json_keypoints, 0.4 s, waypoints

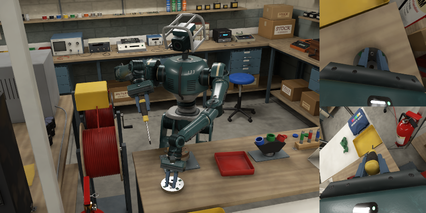R 673 -25 401, 57 36 -74, 24 -93 -27, 29. L 711 102 39, 45 -3 -89, -8 -100 -1, 24. Base. Camera 1789 441 962, -86 -30 -42, -32 95 -3
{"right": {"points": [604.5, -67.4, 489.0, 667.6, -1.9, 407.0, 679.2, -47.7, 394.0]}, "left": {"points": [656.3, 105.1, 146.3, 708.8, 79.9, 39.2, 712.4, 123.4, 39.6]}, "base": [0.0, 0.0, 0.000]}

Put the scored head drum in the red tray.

{"right": {"points": [604.4, -67.6, 489.5, 671.0, -15.6, 403.7, 675.7, -34.3, 398.4]}, "left": {"points": [649.2, 106.5, 200.0, 702.5, 80.0, 93.6, 706.4, 123.4, 93.6]}, "base": [0.0, 0.1, 0.000]}
